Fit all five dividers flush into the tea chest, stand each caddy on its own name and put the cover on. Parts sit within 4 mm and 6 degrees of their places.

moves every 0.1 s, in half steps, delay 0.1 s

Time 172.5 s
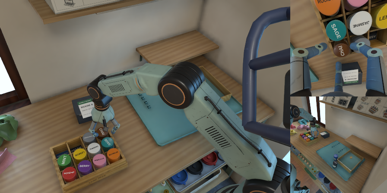C545 R471715413499600500403499526065t500459646i535520646m465520646e533606372

R602500536
R603500534
R601500533
R601500533
R599500534
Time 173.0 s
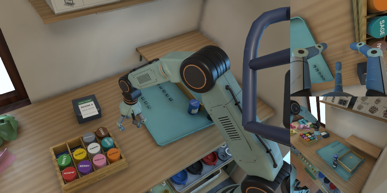C545 R498715422499600500403499526065t500459646i535520646m465520646e547596376

R599500534
R601500535
R601500533
R601500533
R599502534
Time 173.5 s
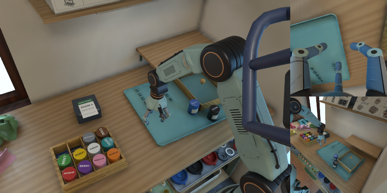C545 R526715432499600500403499526065t500459646i535520646m465520646e560590380

R601500535
R601500533
R603500534
R601500533
R599500534
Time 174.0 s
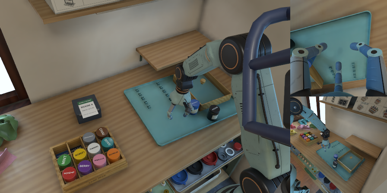C545 R556715442499600500403499526065t500459646i535520646m465520646e576588386

R601502535
R601502533
R601500533
R599498534
R597500533
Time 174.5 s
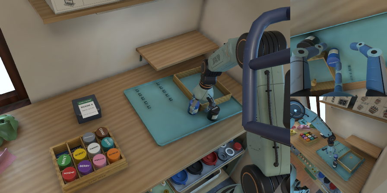C545 R584715451499600500403499526065t500459646i535520646m465520646e589590391

R586502528
R571512523
R548522515
R524524509
R507520503
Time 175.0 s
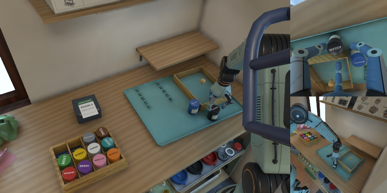C545 R602718457499600500403499526065t500459646i535520646m465520646e596594395

R502510501501500498500
hold
hold
hold
R501506503t500504500i496498500m504498500
R503512503
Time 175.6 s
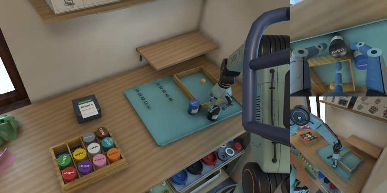C545 R603720458500600500403500526065t500459646i535520646m465520646e597595397

R504520502i496498500
R502524501t500504500i496498500m504498500
R500520500i496498500m504498500
R498512499t500504500i496498500m504498500
Rt500504500i501500500m504498500
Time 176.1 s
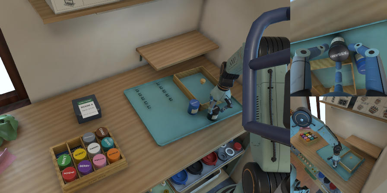C545 R603726458500600500403500526052t500465646i530517646m471517646e597598399

R500502500t500499500i500499500m500500501
Rt500510497i485491495m514492495
Rt500522492i471483486m528484486
Rt500530486i463479477m537479476
Rm536480477
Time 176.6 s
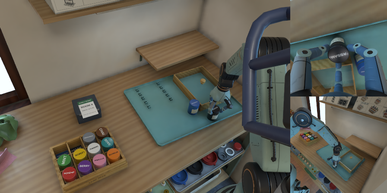C545 R603726458500600500403500526047t500468646i528516646m473515646e597599400

Rm535480478
Rt500528487
R500496500
R500486500
R500470500
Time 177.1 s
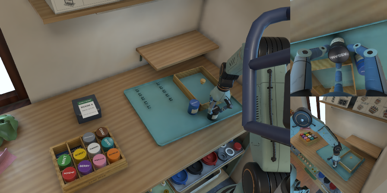C545 R603726458500600500403500526046t500469645i527516646m474515646e597598399

R500444500
R498420499
R489408495
R475414488
R442444478
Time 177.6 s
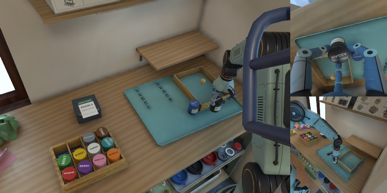C545 R602707458500600500403500526046t500469645i527516646m474515646e596590391

R410474470
R396494464
R394500463
R396500464
R398500464
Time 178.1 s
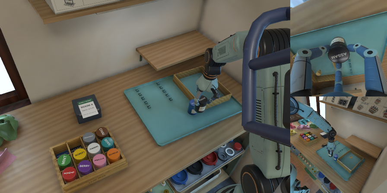C545 R577702449500600500403500526046t500469645i527516646m474515646e586583382

R396498464
R396498464
R400500463
R400500463
R396500464
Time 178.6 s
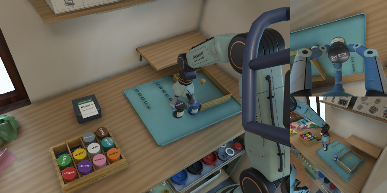C545 R549702439500600500403500526046t500469645i527516646m474515646e575582377

R398500464
R398500464
R398500464
R396498464499500502500
R396498464
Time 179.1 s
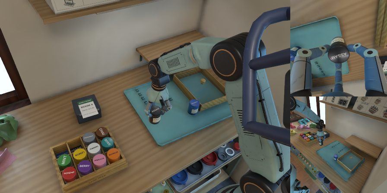C545 R521702429501600500403501526046t500469645i527516646m474515646e563584374

R398500463
R398500464
R398500464
R399500465499500502500
R398498463
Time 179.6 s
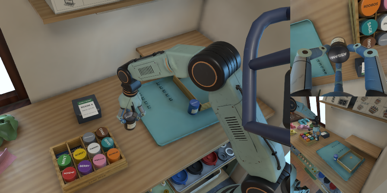C545 R493702419501600500403501526046t500469645i527516646m474515646e550590371

R396498464
R398500464
R399500465
R398498464
R398498463
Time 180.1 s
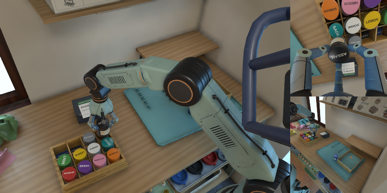C545 R462701407500600500404500526046t500469645i527516646m474515646e532605367

R402500464499500502500
R407500469
R424504474
R441506480
R466510489
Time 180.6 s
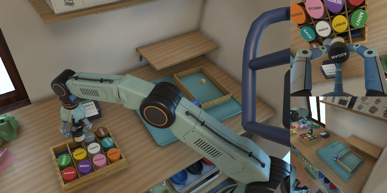C545 R441702400500600500404501526046t500469645i527516646m474515646e520621365

R485514495
R496510500
hold
hold
hold
R500508500
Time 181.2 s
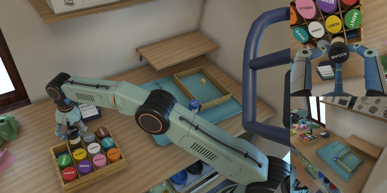C545 R438704399500600500404500526046t500469645i527516646m474515646e517628364

R500518500
R499528502
R499534502
R500534500
R500536500
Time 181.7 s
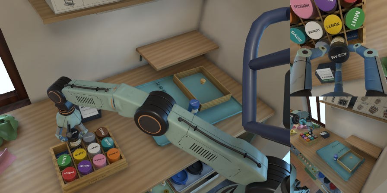C545 R438711399500600500404500526046t500469645i527516646m474515646e516631365

R500552500
R500566500
R500552500
R500530500
R500512500
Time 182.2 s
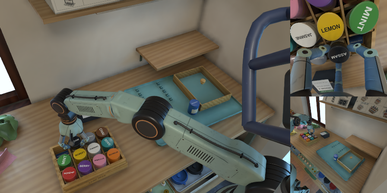C545 R438723399500600499404500526046t500469645i527516646m474515646e514636365

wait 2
Rt500521492i472483485m528483485
R500498500t500507498i490494497m510494497
Rt500499500i501500500m499500500
R500496500t500497500i502502500m498502500
R500486500t500496500i504503500m496502500
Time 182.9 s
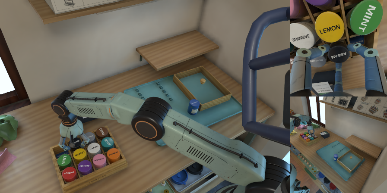C545 R438725399500600500404500526051t500466646i530517646m472516646e514637365

R504474502t500493500i506504500m493504500
R522462510t500494501
R546456521500502500500t500497501i503502500
R572464535502508501500m498501500
R591484541502512501500
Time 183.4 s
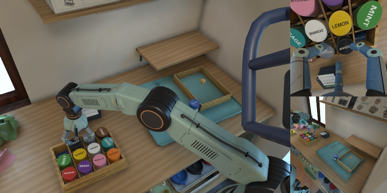C545 R444716402499600500404499528065t500460646i535520646m465520646e518627366

R598496545502516501500
R601500548502520501500t500499500
R599500547503520499500
R599500547503520499500
R599500547502520501500
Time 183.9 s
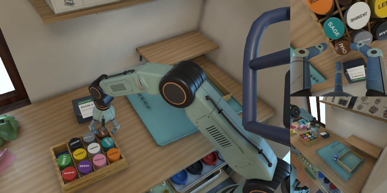C545 R471715415498600503410497543065t500459647i535521646m465520646e532607372

R599500547504520502500
R599500547504520500500
R600500546503518499500
R600500546502518501500
R599500547504520502500
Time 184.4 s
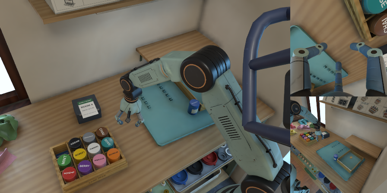C545 R501715429497600506420494560065t500459647i535521646m465520646e549596378

R601500548504522502500
R599500547503520499500
R599500547503520499500
R597500547502518501500
R597500547504518502500
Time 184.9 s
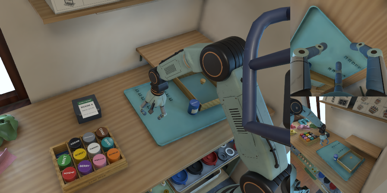C545 R525715441497600508432492573065t500459647i535521646m465520646e559592382

R599500547504520500500
R598500545504520500500
R597500547504520502500
R601500548502520501500
R599502547503520499500
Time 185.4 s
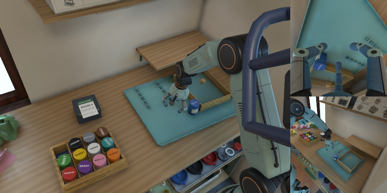C545 R555715455497599512448488585065t500459647i535521646m465520646e575591389

R594500545504516500500
R588500542502514501500
R575506534502510501500
R555512525
R531516514501502498500
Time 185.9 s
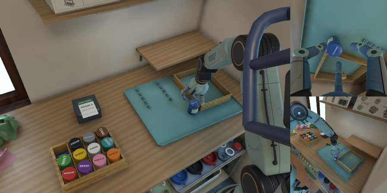C545 R576716465497599514458486590065t500459647i535521646m465520646e583593393

R513516506
R504510502
hold
hold
R497500501
R497502501t500498500i503501500m498501500
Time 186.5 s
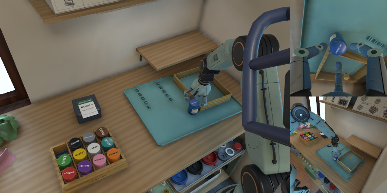C545 R578719466498599514458486590065t500459647i535521646m465520646e585595395

R500508500
R502516501t500498500i502501500
R502526501
R502530501
R502524501
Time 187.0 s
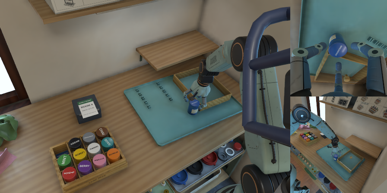C545 R579723467498599514458486590069t500457647i537521646m463521646e585598398

R500516500
R500508500
hold
hold
hold
Rt500505500i496498500m504498500
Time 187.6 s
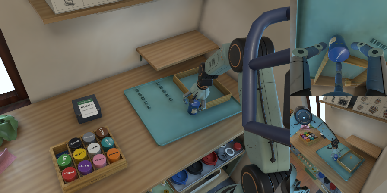C545 R579726467498599514458486590069t500457647i537521646m463521646e585599399

R500502500
R500500500t500505500i496498500
Rt500505500i496497500m504498500
R500498500t500505500i496497500m504498500
Rt500505500i496497500m504498500
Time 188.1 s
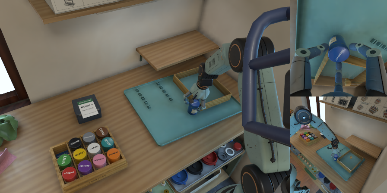C545 R579726467498599514458486590056t500465647i532518646m469518646e585599399

Rt500505500i496498500m504498500
Rt500500499i496498500m503498500
Rt500499500i501500500m500499500
Rt500512496i486492495m513492495
Rt500524491i472484486m528484487
Rt500532485i462479477m537479477
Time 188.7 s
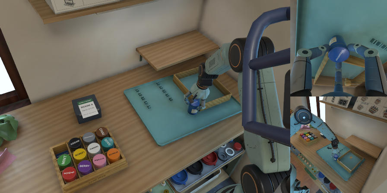C545 R579726467498599514458486590048t500469646i528516646m472516646e585599399

hold
Ri464479478
hold
Rt500529486
R500498500
R500486500
R500470500
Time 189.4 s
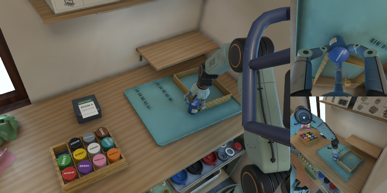C545 R579726467498599514458486590047t500470646i527516646m473516646e585599399

R501446498
R499422497
R490408493
R477414487500498500500
R445444475500496500500
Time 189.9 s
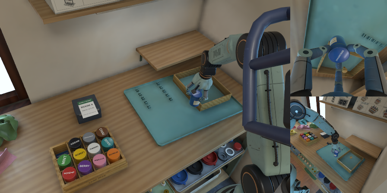C545 R577707466498599515458486590046t500470646i527516646m473516646e585590391

R418474463500492500500
R404494454498488499500
R403500453498484499500
R404500454499482502500
R403500453499480502500
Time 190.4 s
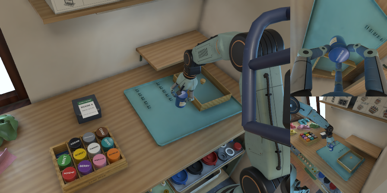C545 R555702455497599514449486585046t500470646i527516646m473516646e577585382

R403500452499480502500
R405500452500480500500
R404498454500480500500i464480478
R403498453499480502500
R403500453499482502500
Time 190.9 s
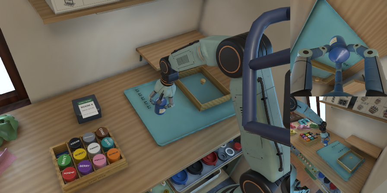C545 R525702441494599513432486572046t500470645i527516646m473516646e565584375

R404500454499482502500
R404500454499480502500
R405500452499480502500
R406498455499480502500
R404498454500480500500
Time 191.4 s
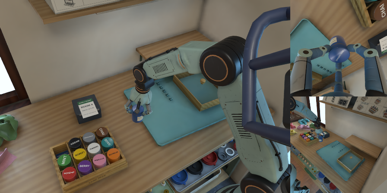C545 R499702428491599512421486559046t500470645i527516646m473516646e554587371

R403500453500482500500
R404500454499482502500
R405500452499480502500
R407500453499480502500
R403498453499480502500
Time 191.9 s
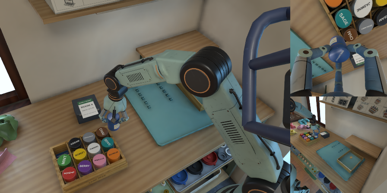C545 R473702415490599510411486544046t500470645i527516646m472516646e541594367

R404498454499482502500
R404500454500482500500
R404500454500480500500
R404500454499480502500
R406498455499482502500
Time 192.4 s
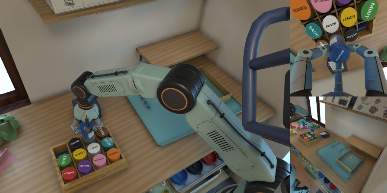C545 R447702402489599507405487527046t500470645i527516646m472516646e527607363

R408498456499484502500
R412500458501488503500
R430504466501492503500
R446506473
R467510485
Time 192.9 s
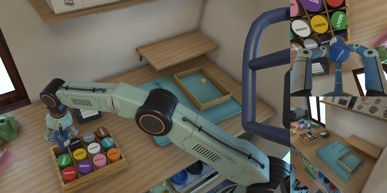C545 R426702392487599506402487518046t500470645i527516646m472516646e515626359

R486514496
R496510498
hold
hold
hold
R500506500498500499500
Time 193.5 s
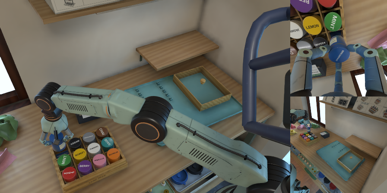C545 R424704391487599506403486518046t500470645i527516646m472516646e514629358

R500516500497498497500
R502528501
R499534502
R500536500
R500536500i464481478m536480478
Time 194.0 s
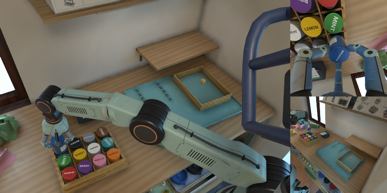C545 R424711391488599505402488517046t500470645i527516646m472516646e512634359

R500550500
R500564500
R500554500
R500530500
R500512500
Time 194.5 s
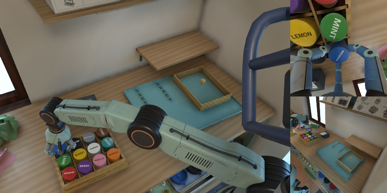C545 R424723391489599505402488517046t500470645i527516646m472516646e511640359

hold
hold
Rt500522491i471485486m529484486
R500498500t500508498i489494497m511494497
Rt500499500i501500500m499500500
R500496500t500497500i502501500m498501500
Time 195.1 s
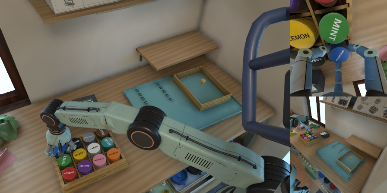C545 R424725391488599505402488517047t500470646i527517646m472516646e511641359

R500486500t500495500i504502500m496502500
R504474502t500492500i506503500m494503500
R522460514m495503500
R545454531m497502500
R568466548
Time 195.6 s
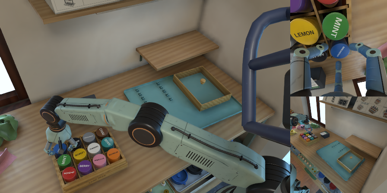C545 R427718393488599505402487517063t500461646i534520646m465520646e514630361

R585486559501502498500
R592496564
R594498565
R594500565500502496500
R592500564
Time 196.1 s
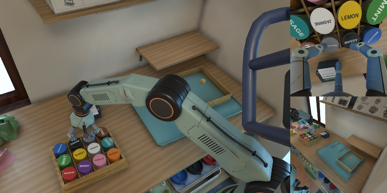C545 R450715409488599505402488518065t500460646i535520646m465520646e527612369

R594500565502502496500
R593500562
R592500564502500496500
R594500565
R594502565502502496500
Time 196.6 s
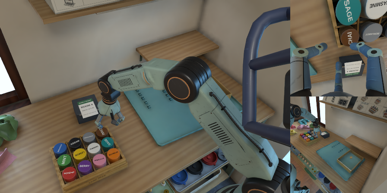C545 R473715425491599506402489519065t500460646i535520646m465520646e537605376

R590500563
R592500564502502496500
R592500564
R593502562502502496500
R594500565
